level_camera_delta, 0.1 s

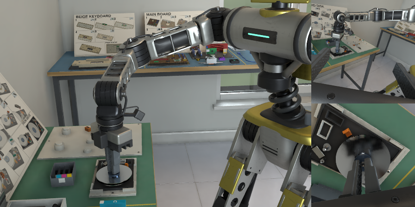R -125 483 818, -1 100 0, 72 1 -69, 7. L 310 253 618, -73 10 68, 68 3 73, 110. Base. Camera 1327, -1 35 94, 100 3 0

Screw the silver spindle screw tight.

R500500500500504500493 L500500500 B500500500
